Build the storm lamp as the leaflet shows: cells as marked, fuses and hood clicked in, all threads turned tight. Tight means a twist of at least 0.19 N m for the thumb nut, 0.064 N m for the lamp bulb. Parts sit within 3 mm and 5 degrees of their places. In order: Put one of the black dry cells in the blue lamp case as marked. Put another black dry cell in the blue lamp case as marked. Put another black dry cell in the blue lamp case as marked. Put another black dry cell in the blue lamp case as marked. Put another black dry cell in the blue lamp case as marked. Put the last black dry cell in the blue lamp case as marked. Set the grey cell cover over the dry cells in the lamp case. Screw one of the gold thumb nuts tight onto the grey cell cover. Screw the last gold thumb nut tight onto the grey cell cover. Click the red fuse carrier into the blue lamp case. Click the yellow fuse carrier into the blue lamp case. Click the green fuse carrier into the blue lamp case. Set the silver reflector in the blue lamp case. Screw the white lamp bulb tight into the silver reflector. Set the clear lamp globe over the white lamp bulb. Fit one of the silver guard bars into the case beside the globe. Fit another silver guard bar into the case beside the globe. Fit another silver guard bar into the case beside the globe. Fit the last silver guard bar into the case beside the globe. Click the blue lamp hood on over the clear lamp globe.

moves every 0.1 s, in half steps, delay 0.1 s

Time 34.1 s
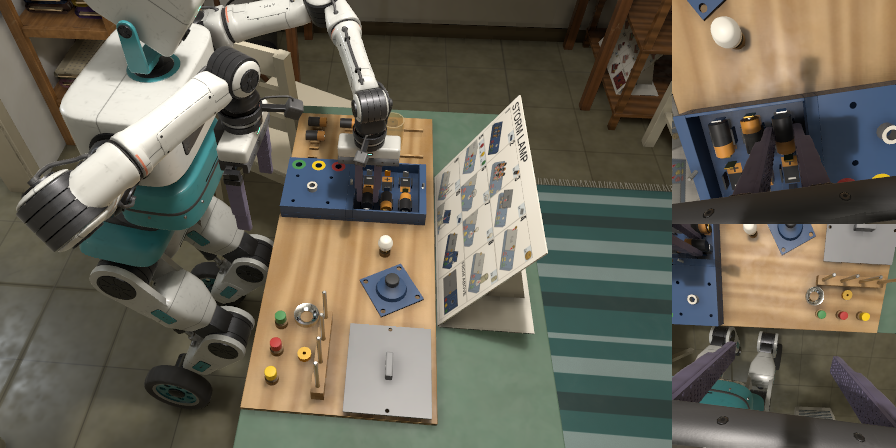C550 R466694427500600500480500402128e416638372 L519751478500600500400500509025e497669548

L500510497
L502506499
hold
hold
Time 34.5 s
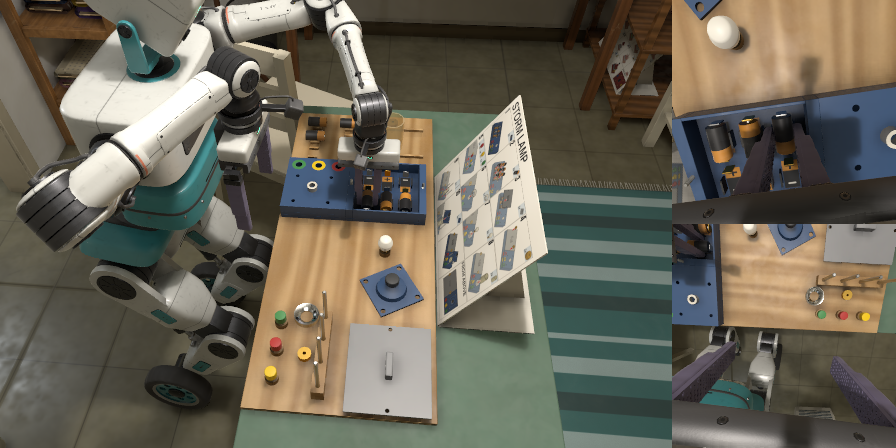C550 R466694427500600500480500402128e416638372 L519753478500600500400500509025e498670548

hold
L500498500500498500510
L500498500500498500509
hold
L500500500
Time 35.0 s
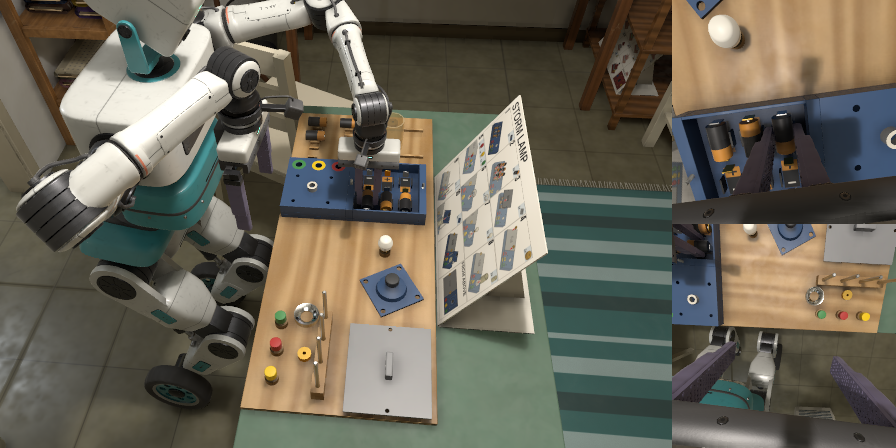C550 R466694427500600500480500402128e416638372 L519753478500600500400500509025e498670548

hold
hold
L498484501
L498456504
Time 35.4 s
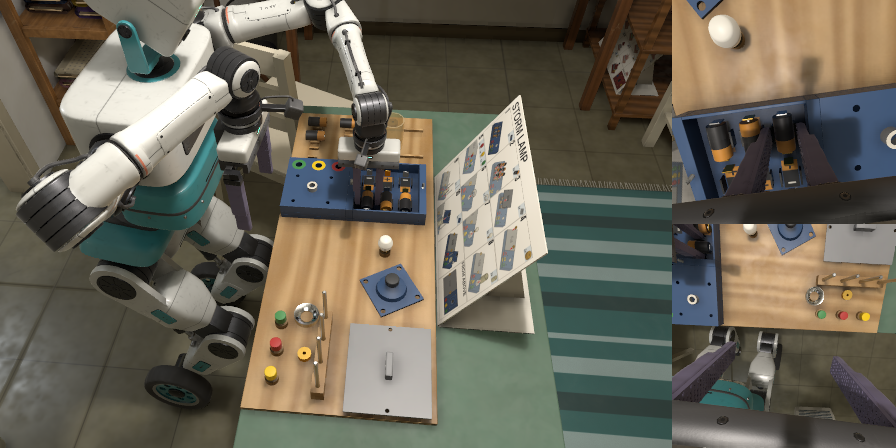C550 R466694427500600500480500402128e416638372 L519753478500600500400500509034e498670548

L490434520500486500500e487458527
L472428550500462500500
L459446580500440500500
L449478600498426501500
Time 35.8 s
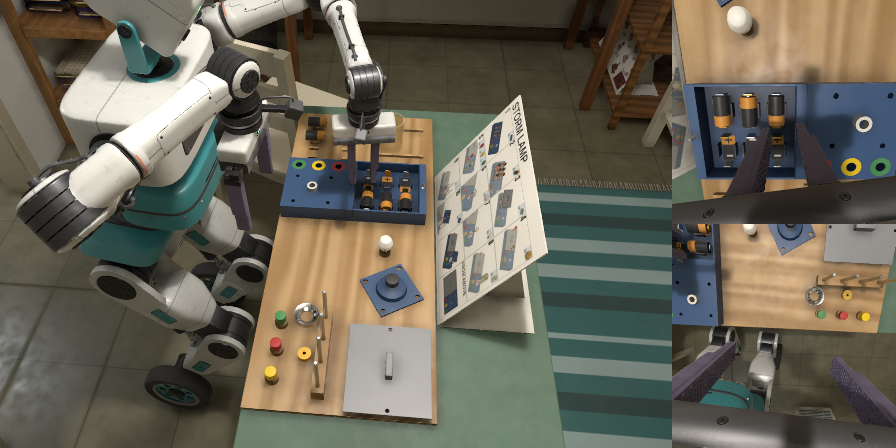C550 R466694427500600500480500402128e416638372 L515739485501600500401501490034e495662554

L444508609500420503500e464482609
L440524611501418502500e457490604
L442530610501418502500e453502602
L443534612501420502500e446512602
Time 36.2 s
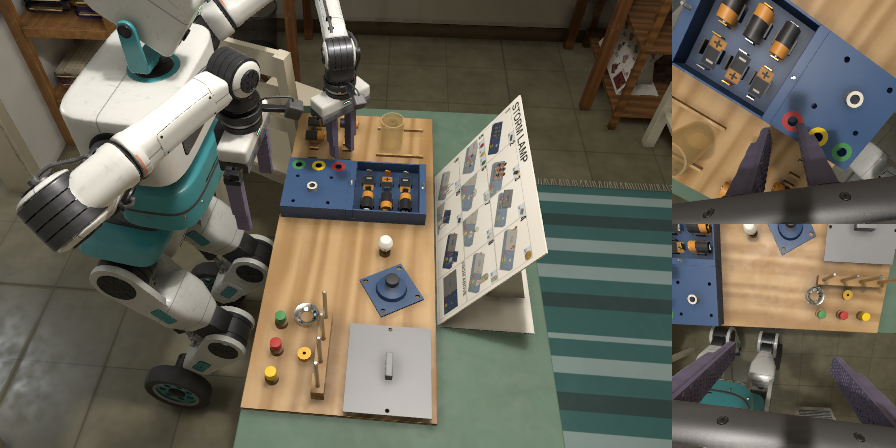C550 R466694427500600500480500402128e416638372 L503741508501600499424500435034e487658577

L444534609500420503500e438520598
L444532603500422503500
L452526590502434503500
L464520569502450503500e449546562
